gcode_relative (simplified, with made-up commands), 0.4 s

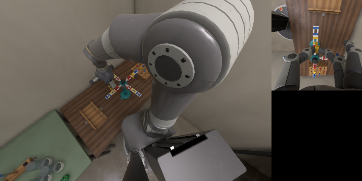R 412 179 325, 5 2 -100, 88 46 6, 7, tips 0 -16 175, 30 95 177, 0 15 177, -30 96 176. Base. Camera 3 133 869, 47 -18 -86, -36 -93 0

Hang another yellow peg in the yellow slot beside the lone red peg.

G91 G1 X-0.2 Y0.5 Z-15.1 A0.0 B0.0 C0.0 S0.0
